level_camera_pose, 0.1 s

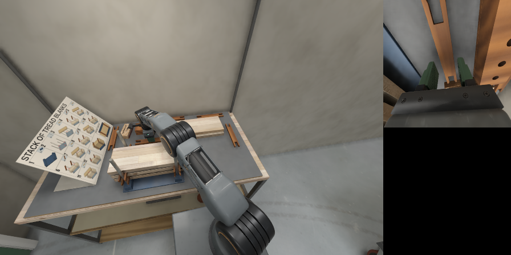R -245 666 571, -1 100 8, -16 -8 98, 43. Base. Head -12 46. Camera 727, 0 72 70, 100 0 0
R439667393499600508484492598043 B500500500 E500500

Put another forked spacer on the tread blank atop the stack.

R439671393499600509485491598043
